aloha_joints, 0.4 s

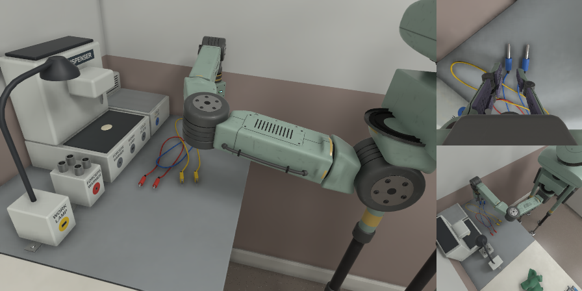R joints 5 95 80 86 86 100 -144, 601 -423 52, 0 0 -100, -78 62 0, 29. Torso joints 578. Base. Camera 528 458 503, 3 -85 -53, -99 -8 8
[0.094, 1.654, 1.402, 1.503, 1.500, 1.745, -2.507, 0.24, 0.578, 0.000, 0.000, 0.000]

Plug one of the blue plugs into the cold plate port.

[0.097, 1.653, 1.405, 1.502, 1.503, 1.742, -2.509, 0.24, 0.579, 0.000, 0.000, 0.000]
